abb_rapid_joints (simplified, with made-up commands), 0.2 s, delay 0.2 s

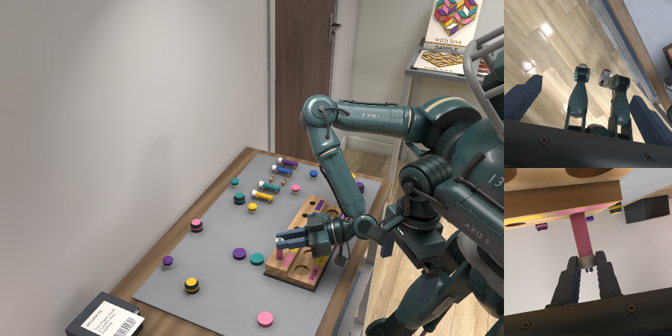R joints 100 22 -137 124 -163 105 139, 490 -177 105, 91 -33 -26, 34 94 -1, 21. L joints 117 43 -89 111 116 -101 71, 376 153 287, 0 0 -100, 0 -100 0, 110. Torso joints 385. Base. Camera 780 639 913, -22 -80 -56, -96 28 -3
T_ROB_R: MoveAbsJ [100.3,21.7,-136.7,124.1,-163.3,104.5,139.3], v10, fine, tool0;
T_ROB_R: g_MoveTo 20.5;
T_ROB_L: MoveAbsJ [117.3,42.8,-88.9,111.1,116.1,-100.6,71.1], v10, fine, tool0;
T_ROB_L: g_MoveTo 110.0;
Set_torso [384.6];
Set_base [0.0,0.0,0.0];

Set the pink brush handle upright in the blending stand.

T_ROB_R: MoveAbsJ [99.2,19.4,-139.3,122.2,-163.3,104.0,142.3], v60, fine, tool0;
T_ROB_R: g_MoveTo 34.5;
Set_base [0.0,0.2,0.0];
